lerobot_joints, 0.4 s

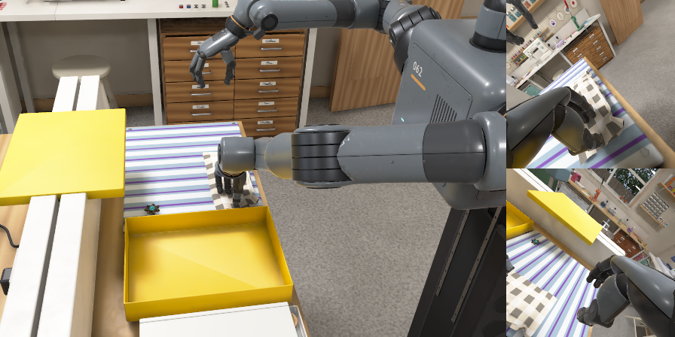R joints -37 74 33 120 72 -58 13, 443 -509 212, -1 0 -100, 100 -1 -1, 50, tips 17 14 124, 27 80 125, 6 80 124, -16 80 121. L joints 87 1 -107 75 88 -20 5, 423 -271 16, -1 0 -100, -1 100 0, 30, tips 17 -23 124, 26 -70 125, 6 -70 124, -15 -71 121. Torso joints 701. Camera 598 738 834, -17 -79 -58, -98 18 4
{"right_j1.pos": -36.6, "right_j2.pos": 73.5, "right_j3.pos": 33.2, "right_j4.pos": 120.4, "right_j5.pos": 72.3, "right_j6.pos": -57.8, "right_j7.pos": 13.1, "right_grip.pos": 52, "right_thumb_x.pos": 16.6, "right_thumb_y.pos": 13.7, "right_thumb_z.pos": 123.6, "right_index_x.pos": 26.5, "right_index_y.pos": 79.8, "right_index_z.pos": 124.8, "right_middle_x.pos": 5.6, "right_middle_y.pos": 79.9, "right_middle_z.pos": 124.5, "right_ring_x.pos": -15.5, "right_ring_y.pos": 80.0, "right_ring_z.pos": 121.2, "left_j1.pos": 86.7, "left_j2.pos": 1.0, "left_j3.pos": -106.9, "left_j4.pos": 75.1, "left_j5.pos": 87.8, "left_j6.pos": -19.8, "left_j7.pos": 5.0, "left_grip.pos": 31, "left_thumb_x.pos": 16.8, "left_thumb_y.pos": -23.2, "left_thumb_z.pos": 123.5, "left_index_x.pos": 25.6, "left_index_y.pos": -69.7, "left_index_z.pos": 124.5, "left_middle_x.pos": 5.6, "left_middle_y.pos": -69.6, "left_middle_z.pos": 124.3, "left_ring_x.pos": -14.7, "left_ring_y.pos": -70.5, "left_ring_z.pos": 121.2, "t1.pos": 701.3}

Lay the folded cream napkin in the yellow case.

{"right_j1.pos": -36.4, "right_j2.pos": 73.7, "right_j3.pos": 33.1, "right_j4.pos": 120.2, "right_j5.pos": 72.4, "right_j6.pos": -57.7, "right_j7.pos": 13.1, "right_grip.pos": 52, "right_thumb_x.pos": 16.7, "right_thumb_y.pos": 13.7, "right_thumb_z.pos": 123.6, "right_index_x.pos": 26.1, "right_index_y.pos": 79.9, "right_index_z.pos": 124.7, "right_middle_x.pos": 5.6, "right_middle_y.pos": 79.9, "right_middle_z.pos": 124.4, "right_ring_x.pos": -15.6, "right_ring_y.pos": 80.2, "right_ring_z.pos": 121.2, "left_j1.pos": 86.2, "left_j2.pos": 0.7, "left_j3.pos": -107.0, "left_j4.pos": 74.5, "left_j5.pos": 88.1, "left_j6.pos": -19.9, "left_j7.pos": 4.5, "left_grip.pos": 22, "left_thumb_x.pos": 16.8, "left_thumb_y.pos": -29.1, "left_thumb_z.pos": 123.5, "left_index_x.pos": 25.6, "left_index_y.pos": -65.7, "left_index_z.pos": 124.5, "left_middle_x.pos": 5.6, "left_middle_y.pos": -65.6, "left_middle_z.pos": 124.3, "left_ring_x.pos": -14.7, "left_ring_y.pos": -64.5, "left_ring_z.pos": 121.2, "t1.pos": 700.9}
